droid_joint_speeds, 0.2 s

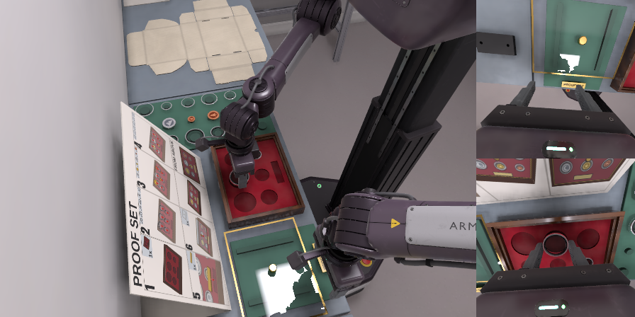R joints -1 0 -35 83 2 -82 41, 378 -11 47, 0 0 -100, -15 -99 0, 51. L joints 74 66 -123 110 -45 -21 118, 314 308 99, 0 0 -100, -15 -99 0, 81. Torso joints 942. Base. Camera 562 462 822, -21 -55 -81, -93 37 -1

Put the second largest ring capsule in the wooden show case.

[0.00, 0.00, 0.01, -0.03, 0.00, 0.02, 0.00, 0.62, 0.00, 0.00, 0.00, 0.00, 0.00, 0.00, 0.00, 0.26, 0.000, 0.000, 0.000, 0.00]
